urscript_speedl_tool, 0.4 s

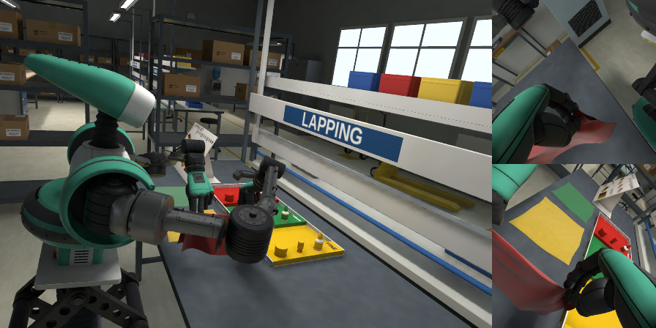R 50 470 1046, 0 100 0, -42 0 91, 0, tips 15 41 123, 24 53 125, 6 52 124, -10 43 56, -22 42 51. L -116 464 977, 0 100 1, -41 0 91, 0, tips 18 -53 119, 24 -65 125, 5 -59 123, -10 -43 56, -22 -41 51. Base. Camera 1491, 3 27 96, 99 -11 0

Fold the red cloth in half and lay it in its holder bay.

speedl(in_tool([0.000, 0.000, 0.000, 0.00, 0.00, 0.00]), a=5) # right
rq_move(255) # right
set_thumb([0.000, 0.000, 0.000]) # right
set_index([0.000, 0.000, 0.000]) # right
set_middle([0.000, 0.000, 0.000]) # right
set_ring([0.000, 0.000, 0.000]) # right
set_little([0.000, 0.000, 0.000]) # right
speedl(in_tool([0.000, 0.000, 0.000, 0.00, 0.00, 0.00]), a=5) # left
rq_move(255) # left
set_thumb([0.000, 0.000, 0.000]) # left
set_index([0.000, 0.000, 0.000]) # left
set_middle([0.000, 0.000, 0.000]) # left
set_ring([0.000, 0.000, 0.000]) # left
set_little([0.000, 0.000, 0.000]) # left
set_base([0.011, 0.198, 0.006])
